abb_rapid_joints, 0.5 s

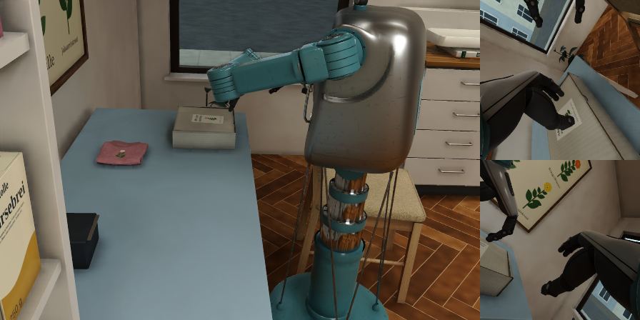R joints 34 78 -86 138 -60 -74 116, 407 -291 182, 79 0 -62, 62 -1 79, 78, tips 15 0 124, 21 93 125, 4 93 125. L joints 75 7 -90 94 35 -61 29, 471 -109 130, 30 10 -95, -46 88 -5, 49, tips 15 -15 124, 21 -79 126, 4 -79 125. Torso joints 355. Base. Camera -155 1398 710, 32 -84 -44, -92 -38 5
T_ROB_R: MoveAbsJ [33.6,78.5,-85.7,138.1,-60.2,-73.5,115.8], vmax, fine, tool0;
T_ROB_R: g_MoveTo 78.4;
T_ROB_R: Set_thumb [14.7,-0.1,124.4];
T_ROB_R: Set_index [21.0,93.3,125.5];
T_ROB_R: Set_middle [3.6,93.4,125.2];
T_ROB_L: MoveAbsJ [74.7,6.7,-89.8,93.7,34.9,-60.7,28.8], vmax, fine, tool0;
T_ROB_L: g_MoveTo 48.7;
T_ROB_L: Set_thumb [14.9,-15.0,124.3];
T_ROB_L: Set_index [21.3,-78.7,125.6];
T_ROB_L: Set_middle [4.1,-78.7,125.4];
Set_torso [354.9];
Set_base [0.0,0.0,0.0];

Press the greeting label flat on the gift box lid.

T_ROB_R: MoveAbsJ [33.7,78.5,-85.7,138.2,-60.1,-73.5,115.8], vmax, fine, tool0;
T_ROB_R: g_MoveTo 78.2;
T_ROB_R: Set_thumb [14.7,-0.1,124.5];
T_ROB_R: Set_index [20.9,93.5,125.4];
T_ROB_R: Set_middle [3.7,93.6,125.2];
T_ROB_L: MoveAbsJ [82.1,21.1,-86.4,108.7,46.9,-63.2,22.4], vmax, fine, tool0;
T_ROB_L: g_MoveTo 68.7;
T_ROB_L: Set_thumb [14.9,-5.4,124.3];
T_ROB_L: Set_index [21.3,-88.2,125.7];
T_ROB_L: Set_middle [4.1,-88.6,125.4];
